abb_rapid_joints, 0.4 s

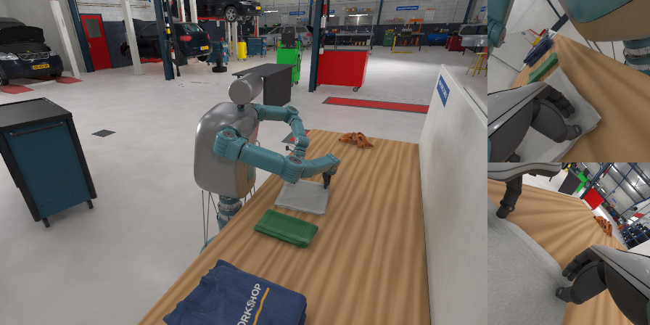R joints 83 7 -91 63 97 -47 -35, 539 71 820, 0 0 -100, 13 99 0, 24, tips 15 26 125, 21 65 126, 4 66 126. L joints 84 48 -101 119 90 -42 -35, 360 93 820, 0 -1 -100, 14 99 0, 26, tips 15 -26 124, 21 -67 125, 4 -67 125. Torso joints 261. Base. Camera 433 -1282 1623, -23 86 -45, 97 24 -3
T_ROB_R: MoveAbsJ [82.7,7.0,-91.0,62.7,96.8,-47.2,-34.9], vmax, fine, tool0;
T_ROB_R: g_MoveTo 23.9;
T_ROB_R: Set_thumb [14.9,26.4,124.8];
T_ROB_R: Set_index [21.0,64.9,126.1];
T_ROB_R: Set_middle [4.1,65.6,125.7];
T_ROB_L: MoveAbsJ [83.9,48.0,-101.2,118.8,89.8,-42.4,-34.6], vmax, fine, tool0;
T_ROB_L: g_MoveTo 25.9;
T_ROB_L: Set_thumb [14.9,-25.9,124.4];
T_ROB_L: Set_index [21.0,-66.8,125.4];
T_ROB_L: Set_middle [4.2,-66.8,125.5];
Set_torso [261.0];
Set_base [0.0,0.0,0.0];

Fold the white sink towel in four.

T_ROB_R: MoveAbsJ [82.5,7.8,-91.1,63.4,96.6,-47.2,-35.0], vmax, fine, tool0;
T_ROB_R: g_MoveTo 0.0;
T_ROB_R: Set_thumb [14.9,33.4,123.8];
T_ROB_R: Set_index [21.0,53.7,125.6];
T_ROB_R: Set_middle [4.0,57.3,125.0];
T_ROB_L: MoveAbsJ [83.6,47.2,-101.4,118.5,89.1,-42.4,-33.8], vmax, fine, tool0;
T_ROB_L: g_MoveTo 13.0;
T_ROB_L: Set_thumb [14.8,-31.6,124.5];
T_ROB_L: Set_index [21.0,-58.9,125.6];
T_ROB_L: Set_middle [4.2,-58.9,125.5];
